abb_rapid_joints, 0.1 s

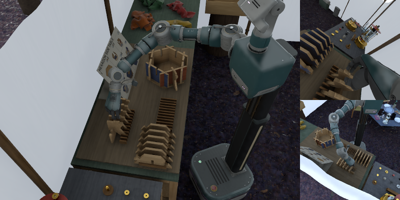R joints 79 44 -102 63 126 -44 -58, 647 -211 997, -1 0 -100, 52 85 0, 21, tips 15 29 124, 24 65 125, 6 65 125, -10 40 66, -21 39 60. Torso joints 862. Base. Camera 739 680 2191, -18 -60 -78, -94 34 -4
MoveAbsJ [79.2,43.6,-102.4,62.6,125.6,-43.7,-58.3], vmax, fine, tool0;
g_MoveTo 21.5;
Set_thumb [15.2,28.6,124.2];
Set_index [23.8,65.1,125.4];
Set_middle [5.9,65.0,125.1];
Set_ring [-9.9,40.3,66.1];
Set_little [-21.5,39.3,59.6];
Set_torso [861.6];
Set_base [0.0,0.0,0.0];

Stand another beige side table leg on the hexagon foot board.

MoveAbsJ [76.4,38.3,-99.6,53.9,126.9,-46.0,-63.7], vmax, fine, tool0;
g_MoveTo 21.2;
Set_thumb [15.5,29.2,123.9];
Set_index [23.7,65.0,125.4];
Set_middle [5.9,64.2,125.1];
Set_ring [-9.9,40.4,65.2];
Set_little [-20.8,39.4,59.2];
Set_base [-0.2,-0.1,0.0];
